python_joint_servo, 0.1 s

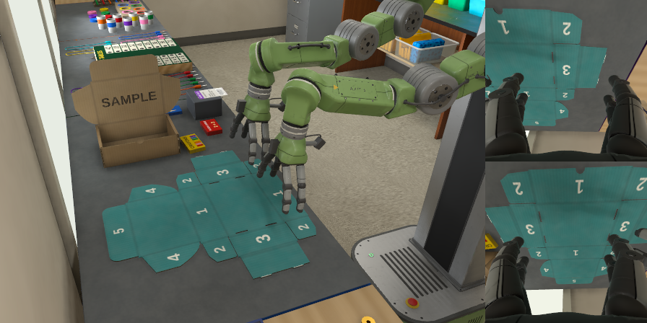R joints -13 44 21 33 32 -106 -44, 711 -67 920, 19 1 -98, -1 100 1, 126, tips 18 -74 147, 18 74 147, -18 74 147, -18 -74 147. L joints -7 43 15 44 36 -112 -46, 705 130 910, 17 0 -99, -1 100 0, 126, tips 18 74 147, 18 -74 147, -18 -74 147, -18 74 147. Torso joints 729. Base. Camera 1080 884 1534, -29 -79 -55, -94 35 0
right.servo_j([-0.219, 0.776, 0.369, 0.578, 0.553, -1.855, -0.770])
right.gripper.move(0.126)
right.move_thumb(0.018, -0.074, 0.147)
right.move_index(0.018, 0.074, 0.147)
right.move_middle(-0.018, 0.074, 0.147)
right.move_ring(-0.018, -0.074, 0.147)
left.servo_j([-0.115, 0.754, 0.253, 0.770, 0.622, -1.960, -0.808])
left.gripper.move(0.126)
left.move_thumb(0.018, 0.074, 0.147)
left.move_index(0.018, -0.074, 0.147)
left.move_middle(-0.018, -0.074, 0.147)
left.move_ring(-0.018, 0.074, 0.147)
torso.move(0.729)
base.move(0.000, 0.000, 0.000)

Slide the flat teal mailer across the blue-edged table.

right.servo_j([-0.219, 0.773, 0.377, 0.581, 0.558, -1.866, -0.765])
left.servo_j([-0.116, 0.752, 0.259, 0.775, 0.628, -1.972, -0.801])
torso.move(0.722)
